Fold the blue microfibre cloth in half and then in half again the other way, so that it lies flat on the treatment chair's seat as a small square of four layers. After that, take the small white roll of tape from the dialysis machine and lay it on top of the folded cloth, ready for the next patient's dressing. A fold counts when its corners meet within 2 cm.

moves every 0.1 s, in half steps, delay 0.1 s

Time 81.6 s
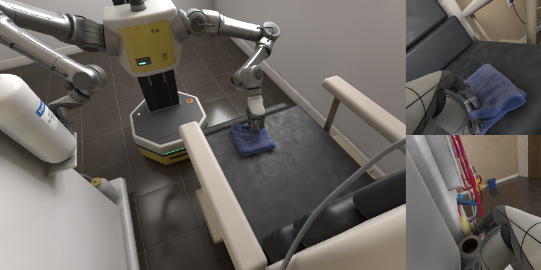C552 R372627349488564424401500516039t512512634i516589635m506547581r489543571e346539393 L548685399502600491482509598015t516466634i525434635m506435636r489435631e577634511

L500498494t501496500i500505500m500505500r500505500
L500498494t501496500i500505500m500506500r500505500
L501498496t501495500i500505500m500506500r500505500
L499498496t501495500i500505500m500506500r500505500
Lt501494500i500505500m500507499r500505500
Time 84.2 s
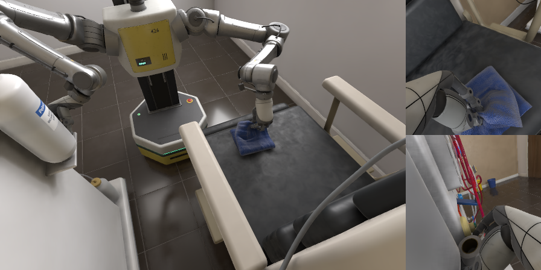C552 R372627349488564424401500516039t512512634i516589635m506547581r489543571e346539393 L548674393489595529481469593000t517461635i528445635m505444637r489448632e580623487

L487500492501490516500t505463483
L489502491503488516500t505463483
L489506493507490515500t505463483
L494510496512494511500t505463483
L499516498518498505500t505463483
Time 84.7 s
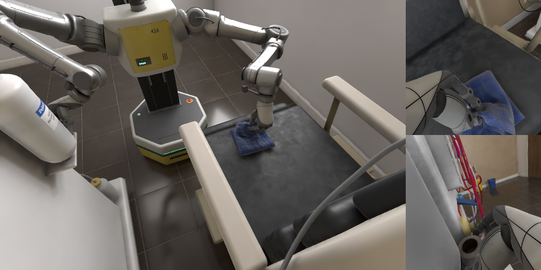C552 R372627349488564424401500516039t512512634i516589635m506547581r489543571e346539393 L545676392476591532478462590000t517461635i528445635m505444637r489448632e579626484

L502518499521502500500t505463483
L504516499520504496500t505463483
L507514502520506496500t505463483
L509510503517508494500t505463483
L509508503517510494500t505463483
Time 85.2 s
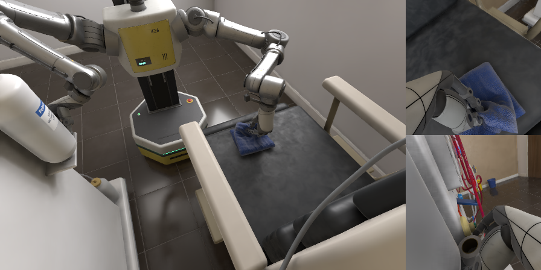C552 R372627349488564424401500516039t512512634i516589635m506547581r489543571e346539393 L548680392480584550480446582000t517461635i528446635m505444636r489448632e577627475

L509506503517510493500t505463482i493517492
L508504504515510493500t505463482
L508504504513508494500t505463483
Lt505464483i496520491
Lt505464483
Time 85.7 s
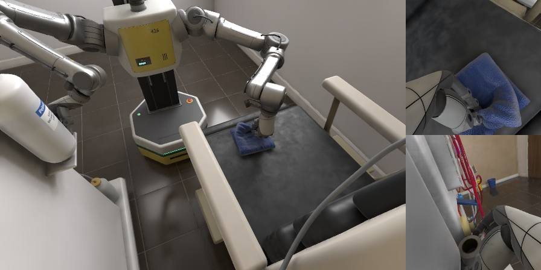C552 R372627349488564424401500516039t512512634i516589635m506547581r489543571e346539393 L550682393487579560483439577000t517460635i525444636m505444637r489448632e575626469

Lt505464483
L499498503500500500500t505464483
Lt505464484
L499496503t502476490i497510495m501504496r500494501
L497494505t499499497i499492499m502490498r500483501
L498492507t497515499i500479499m502480499r500474500
L499494509t497520500i500480500r500478500
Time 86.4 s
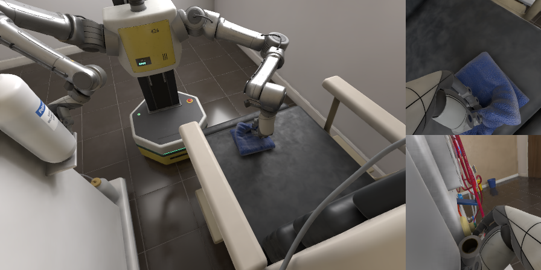C552 R372627349488564424401500516039t512512634i516589635m506547581r489543571e346539393 L549681394487579560483439577010t517461633i525436635m506434635r489433632e575626470

L497494509t497520500i500482499m500484500r500489499
L496494508t499508500i500494500m500493500r500496499
L498492507t500501500i500499500m500497500
L498494507
L496494508m500501500
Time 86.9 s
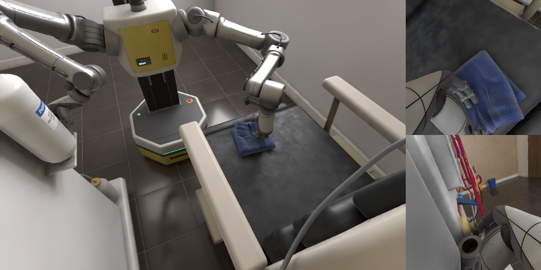C552 R372627349488564424401500516039t512512634i516589635m506547581r489543571e346539393 L549680396487579560483439577041t514478634i525421635m507421635r489421631e576625471

L496494508
L498492507
L498492507
L498494507
L496494508
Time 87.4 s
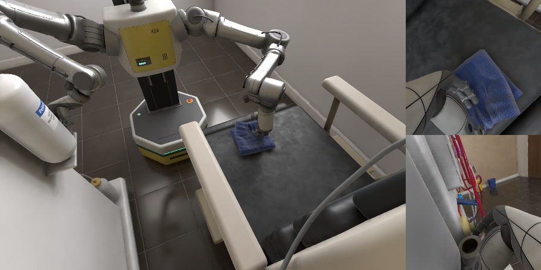C552 R372627349488564424401500516039t512512634i516589635m506547581r489543571e346539393 L549678398487579560483439577040t514477634i525421636m507421635r489421631e577624472

L497496505
hold
L501498502
hold
L499496503
L499486503493500498500
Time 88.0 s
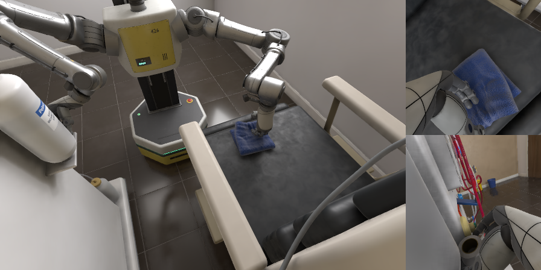C552 R372627349488564424401500516039t512512634i516589635m506547581r489543571e346539393 L548678398487579560483439577040t514477634i525421636m507421635r489421631e577624473

L499476503484500497500
L497472503477500495500
L495474504473500496500
L496480501468502493500e511488547
L496486499466502492500e510490549
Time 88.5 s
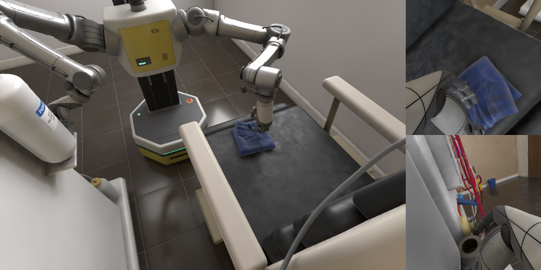C552 R372627349488564424401500516039t512512634i516589635m506547581r489543571e346539393 L548673398491590542481457588040t514477634i525421636m507421635r489421631e580621482

L494492500464502493500
L492492501465502495500
L492492501462502493500
L494494500462502493500
L494496500464500493500
